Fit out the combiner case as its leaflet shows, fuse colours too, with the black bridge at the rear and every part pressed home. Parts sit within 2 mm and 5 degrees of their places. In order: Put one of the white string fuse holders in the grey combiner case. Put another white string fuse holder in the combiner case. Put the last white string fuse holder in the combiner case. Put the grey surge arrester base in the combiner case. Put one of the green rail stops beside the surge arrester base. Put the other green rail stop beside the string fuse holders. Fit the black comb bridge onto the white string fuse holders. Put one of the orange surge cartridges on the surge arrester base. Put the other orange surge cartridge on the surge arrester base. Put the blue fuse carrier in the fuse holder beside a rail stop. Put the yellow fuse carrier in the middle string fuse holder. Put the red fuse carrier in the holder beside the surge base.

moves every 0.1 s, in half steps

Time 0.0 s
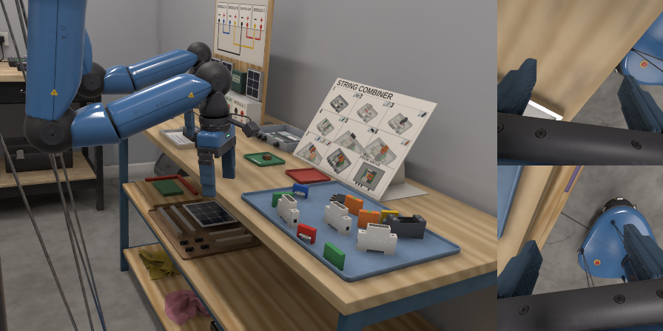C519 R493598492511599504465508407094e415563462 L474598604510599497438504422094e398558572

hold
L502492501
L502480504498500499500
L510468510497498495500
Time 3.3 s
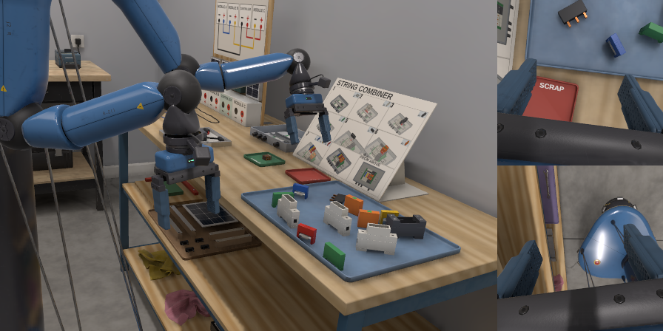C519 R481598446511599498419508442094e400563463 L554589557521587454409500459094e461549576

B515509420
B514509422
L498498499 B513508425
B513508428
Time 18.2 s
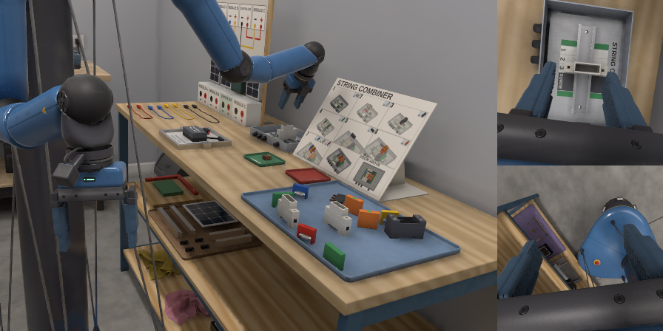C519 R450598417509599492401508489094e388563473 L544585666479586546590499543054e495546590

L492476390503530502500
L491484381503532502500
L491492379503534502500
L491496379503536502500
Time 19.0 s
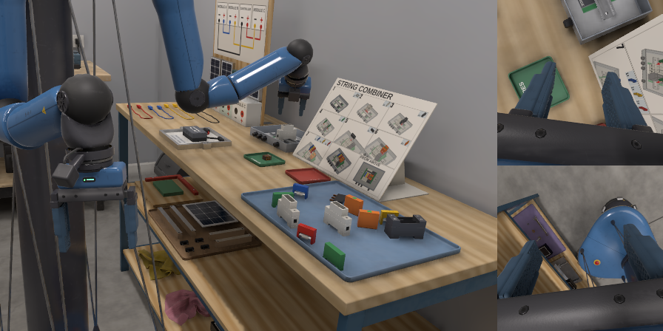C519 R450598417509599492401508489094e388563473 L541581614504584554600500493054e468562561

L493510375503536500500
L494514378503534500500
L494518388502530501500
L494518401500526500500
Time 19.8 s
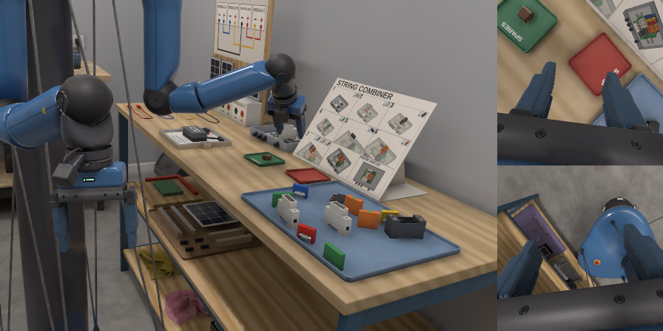C519 R450598417509599492401508489094e388563473 L539587574525582552590501456054e450564557

L500512484
hold
L500500500500500500500
hold
L500500500
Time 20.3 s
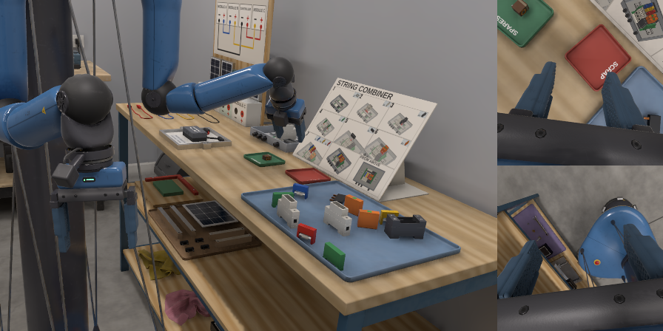C519 R450598417509599492401508489094e388563473 L539588572526582551589500454054e449564558

R500510500e500510500 L500510500e500510500
R500526500e500528500 L500526500e500528500
R500540500e500540500 L500540500e500540500
R500544500e500542500 L500544500e500542500
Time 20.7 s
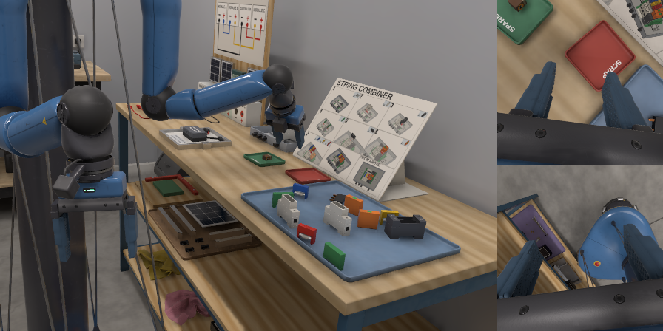C519 R450604417509599492401508489094e388568473 L539594572526582551589500454054e449569558

R500542500e500540500 L500542500e500542500
R500530500e501536498 L500530500e501536498
R500512500
hold
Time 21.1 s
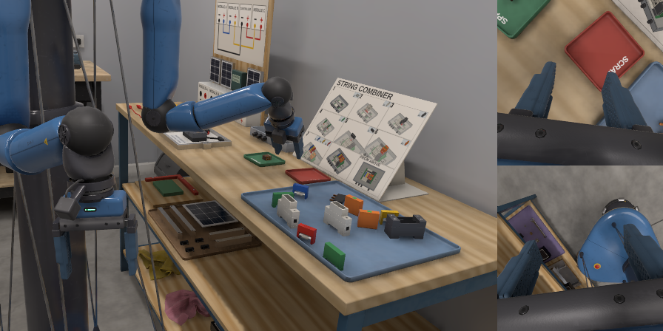C519 R450610417509599492401508489094e388575472 L539600571526582551589500454054e449576558

hold
L499502502
hold
L500500497
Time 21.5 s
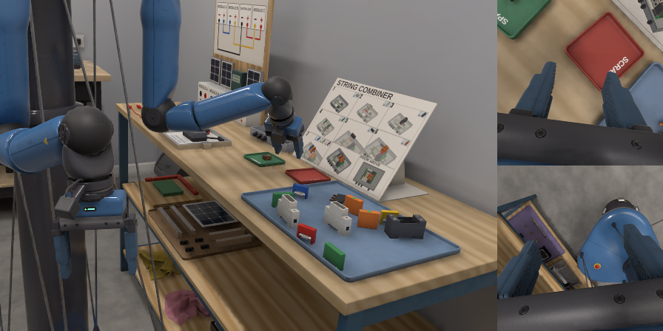C519 R450610417509599492401508489094e388575473 L539600572526582551589500454054e449575558

L499496489500502500500
L499490476500506500500
L496488456500512500500
L494486439500516500504
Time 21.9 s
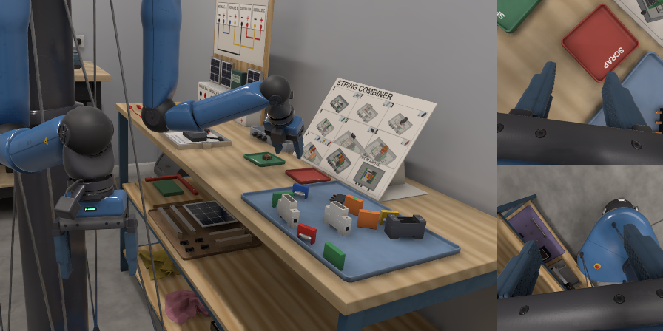C519 R450610417509599492401508489094e388575473 L538598566529582550587500450054e449575558

L492488420500522500500
L491490401500528500500
L491492391500534500500
L490494383499538502500
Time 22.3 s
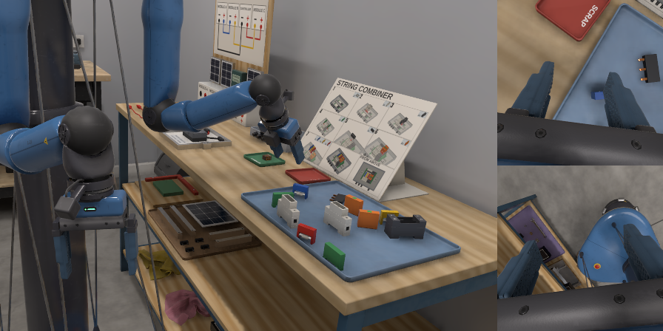C519 R450610417509599492401508489094e388575473 L537596546538581543575500434058e449575559

L490498380499538502500
L490502383500538500500
L491508389499536502500
L492510397497532500500
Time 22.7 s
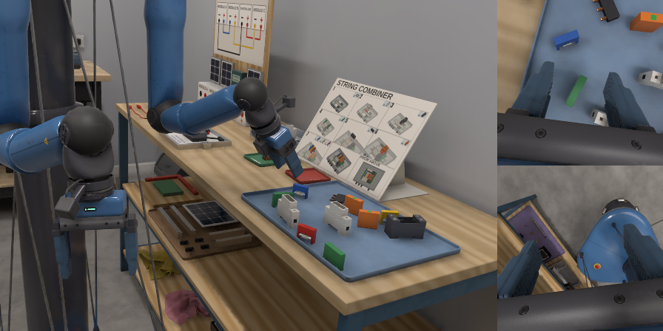C519 R450610417509599492401508489094e388575473 L534596520548582531554501416058e453575556

L494512414497526500500
L497510426499520502500
L499510443500516500500
L500510457498512499500
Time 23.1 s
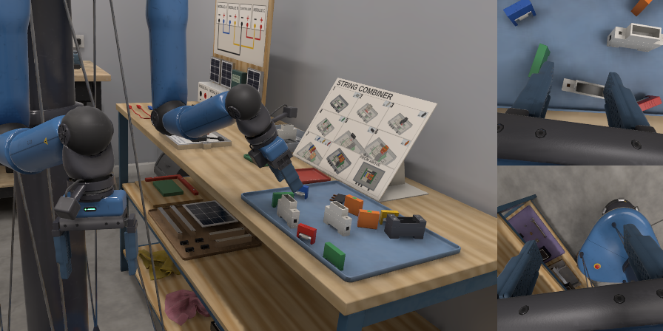C519 R450610417509599492401508489094e388575473 L534599504553582523539501408058e457575551

L500510474499508502500
L501508486499504502500
hold
hold
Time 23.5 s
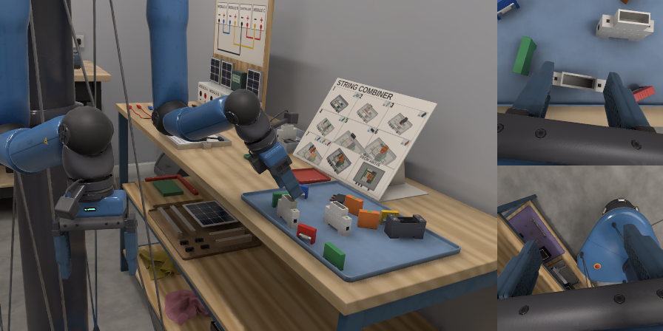C519 R450610417509599492401508489094e388575473 L534600500553582521536500407058e457575550

hold
L507512501
L513522503
L513526503
